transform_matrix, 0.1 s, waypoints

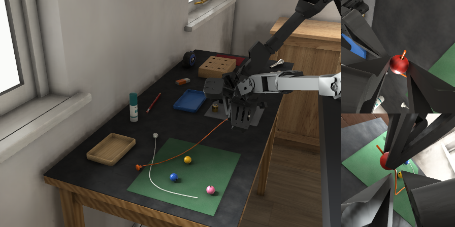R 445 -90 93, 9 95 -29, 42 22 88, 10. L 428 -65 98, 34 -54 -77, -4 81 -58, 19. Camera 308 840 570, 28 -84 -46, -94 -33 2
right matrix: -0.902 0.422 0.088 0.445 0.198 0.224 0.954 -0.090 0.383 0.878 -0.286 0.093; gripper: 0.010
left matrix: -0.941 -0.036 0.336 0.428 -0.223 0.813 -0.537 -0.065 -0.254 -0.581 -0.774 0.098; gripper: 0.019

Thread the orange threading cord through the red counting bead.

right matrix: -0.909 0.408 0.082 0.442 0.187 0.226 0.956 -0.098 0.371 0.885 -0.282 0.094
left matrix: -0.941 -0.036 0.337 0.428 -0.223 0.813 -0.538 -0.065 -0.254 -0.582 -0.773 0.098; gripper: 0.009
